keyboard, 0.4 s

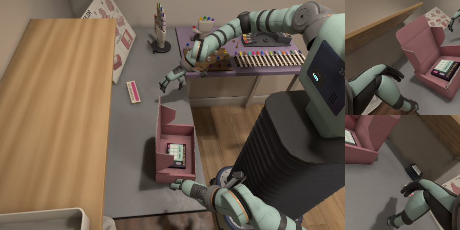R 36 757 762, -7 100 -1, -95 -7 -30, 61, tips 13 3 104, 18 76 105, 3 76 105. L 79 699 286, -9 95 30, 94 18 -28, 62, tips 13 -2 105, 17 -77 106, 4 -76 105. Base. Camera 837, 4 77 63, 100 -5 0

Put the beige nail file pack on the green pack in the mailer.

R> a73 f6 w29 i1 l3 index 0 -1 0
